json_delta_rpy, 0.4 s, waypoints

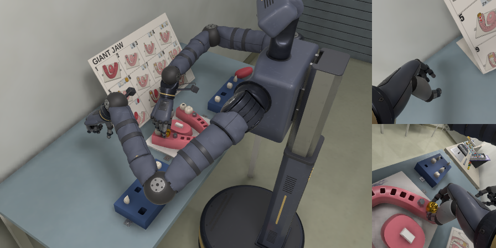R 377 184 76, 0 0 -100, -21 98 0, 19, tips 15 23 125, 15 68 126, 7 45 64, -10 43 57, -21 42 52. L 545 354 127, 0 0 -100, -100 -1 0, 20, tips 15 -22 124, 15 -71 125, 7 -43 74, -10 -40 66, -21 -39 60. Base. Camera -178 998 1020, 37 -64 -68, -86 -50 1

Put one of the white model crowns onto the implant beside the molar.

{"right": {"position": {"x": 8.1, "y": -45.4, "z": 42.0}, "rotation": {"roll": 0.0, "pitch": 0.0, "yaw": -0.5}, "grip": 0.29, "thumb": {"thumb_x": -0.1, "thumb_y": -4.9, "thumb_z": 0.0}, "index": {"index_x": 0.0, "index_y": 8.0, "index_z": 0.0}, "middle": {"middle_x": 0.0, "middle_y": -0.4, "middle_z": 6.9}, "ring": {"ring_x": 0.0, "ring_y": -2.4, "ring_z": 6.5}, "little": {"little_x": 0.9, "little_y": -2.3, "little_z": 3.3}}, "left": {"position": {"x": -0.2, "y": -0.6, "z": 0.3}, "thumb": {"thumb_x": 0.1, "thumb_y": 0.2, "thumb_z": 0.0}, "index": {"index_x": -0.2, "index_y": -0.1, "index_z": 0.0}, "middle": {"middle_x": -0.8, "middle_y": -0.4, "middle_z": 0.5}, "little": {"little_x": 0.6, "little_y": 0.2, "little_z": -0.4}}}
